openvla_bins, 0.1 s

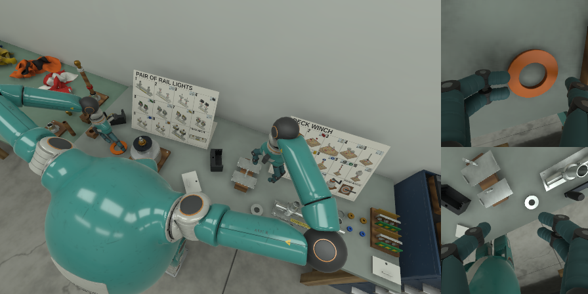R 159 81 799, -8 55 83, 68 64 -35, 65, tips 0 -42 145, 12 40 146, -12 40 146. L -528 -24 1086, 5 63 78, 81 44 -40, 75, tips 0 79 144, 12 -13 130, -12 -13 131. Base. Camera 954, 9 -55 -83

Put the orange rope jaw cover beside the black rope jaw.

128 128 128 128 128 128 132 128 128 128 128 128 128 128 128 128 127 131 132 128 128 128 153 128 128 128 128 128 128 128 128 128 128 128 128
